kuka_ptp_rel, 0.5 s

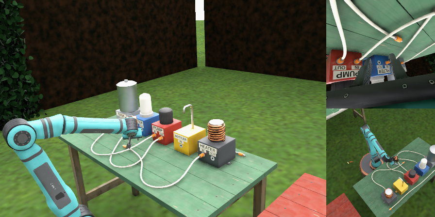R joints 17 -22 130 50 54 -82, 526 3 108, 56 48 -68, -65 76 -1, 40. Camera -646 -1195 882, 73 59 -33, 61 -79 -7

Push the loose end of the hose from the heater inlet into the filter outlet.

PTP_REL {A1 -4.58, A2 -0.37, A3 1.01, A4 0.04, A5 -0.41, A6 -0.05}
